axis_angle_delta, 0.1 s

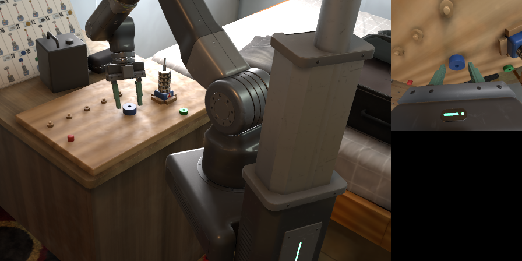R 517 117 54, -43 1 -90, -2 -100 0, 55. Base. Camera -689 450 797, 75 -35 -55, -38 -92 6

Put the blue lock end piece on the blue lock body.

position: 0.0 -0.1 -1.2; rotation: 0.34 -0.94 -0.09 0.1
base: 0.0 0.0 0.0
